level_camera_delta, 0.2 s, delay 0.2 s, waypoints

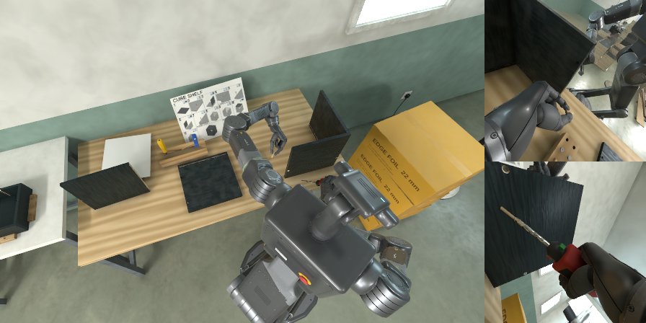R 430 1126 569, 62 16 77, -41 -77 49, 0, tips 16 38 119, 21 52 123, 5 44 120, -12 48 120, -27 62 109. L 145 1100 709, -38 57 -73, -92 -22 32, 0, tips 15 -38 124, 16 -57 125, 6 -44 67, -10 -41 60, -22 -41 55. Base. Camera 2033, -1 86 51, 100 2 0

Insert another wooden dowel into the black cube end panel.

R457482507498477476500t500528487i498480491m500499499r500500500l501498500 L513485505486474523500t500496499i501506499m500500500r500500500l500500500 B501500500
